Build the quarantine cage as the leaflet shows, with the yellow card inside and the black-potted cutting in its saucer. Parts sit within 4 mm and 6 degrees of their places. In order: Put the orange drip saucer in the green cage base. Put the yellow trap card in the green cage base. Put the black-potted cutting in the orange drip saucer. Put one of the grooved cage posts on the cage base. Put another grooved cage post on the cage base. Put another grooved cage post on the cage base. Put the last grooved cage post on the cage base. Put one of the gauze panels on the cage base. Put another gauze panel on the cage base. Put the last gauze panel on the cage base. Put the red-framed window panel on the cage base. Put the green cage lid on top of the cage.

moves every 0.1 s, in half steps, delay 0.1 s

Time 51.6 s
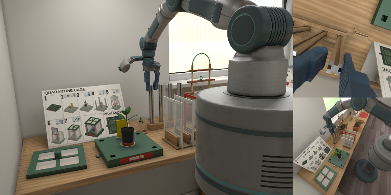C512 R499556584500600501408500460019e534448506

hold
hold
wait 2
R502464498
R498432496
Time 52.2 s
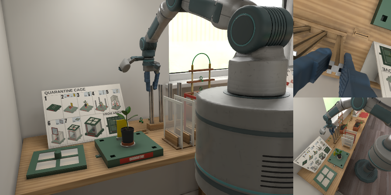C512 R499556584500600501408500460019e534448506

R486408482
R468416466
R442446445
R420480430
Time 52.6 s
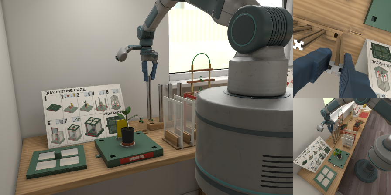C512 R495540580500600502408500460019e534439501

R411500421
R411498421
R413498419
R413498419
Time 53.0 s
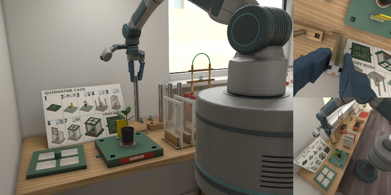C512 R477540565500600501408501460019e526434493

R411498419
R411500419
R413498419
R419500416
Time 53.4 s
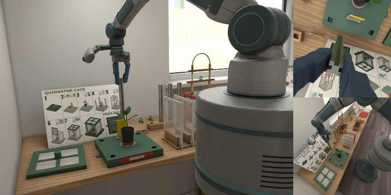C512 R458540549500600501408500460019e516432485

R431498407
R444500397
R465498387500502502500
R488498382
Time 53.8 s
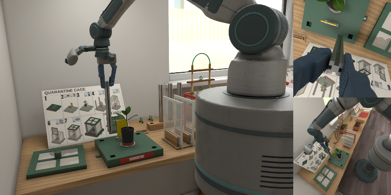C512 R445541529500600501408500460019e509430476

R512498381
R526498382
R536498383
R540500384
